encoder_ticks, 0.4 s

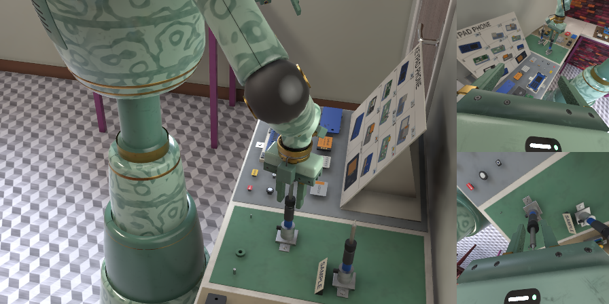R joints 7 60 -64 103 54 -63 -145, 208 -337 117, 1 0 -100, 56 -83 0, 33. L joints 27 23 -26 67 129 -102 111, 429 120 306, -14 -90 -41, -97 21 -13, 110. Torso joints 659. Base. Camera -324 -1105 952, 36 71 -61, 89 -45 0
2133,2729,1319,3221,2661,1328,397,33,2354,2313,1756,2814,3512,885,3306,110,659,0,0,2048

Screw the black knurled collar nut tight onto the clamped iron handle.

2133,2729,1319,3220,2662,1328,395,0,2354,2313,1756,2813,3512,885,3306,110,659,0,0,2048
